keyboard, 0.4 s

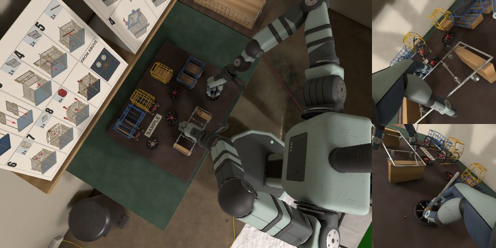R 120 1064 329, 0 92 -39, -100 1 1, 3, tips 13 28 104, 13 50 106, 6 38 53, -8 36 47. L 29 1037 168, 1 99 13, 86 6 -50, 81, tips 13 11 103, 18 -89 104, 3 -89 105, -11 -90 102. Base. Camera 1099, 0 98 18, 100 0 0

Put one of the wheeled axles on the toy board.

R> f2 x3
